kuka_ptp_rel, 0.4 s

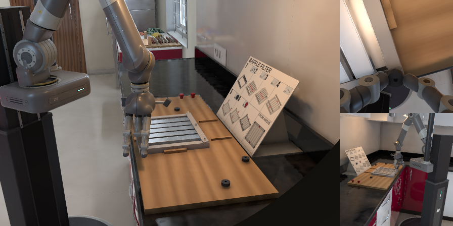R joints -22 26 -13 129 1 30 64, 464 62 71, 1 -3 -100, 34 -94 3, 20, tips 0 -24 176, 30 99 175, 0 20 178, -30 100 175. Torso joints 815. Base. Camera 1110 -828 586, -48 80 -36, 86 50 -3

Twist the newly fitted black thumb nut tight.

PTP_REL {A1 -10.77, A2 2.72, A3 -12.33, A4 -1.54, A5 10.79, A6 4.74, A7 35.33}
GRIP(3.8)
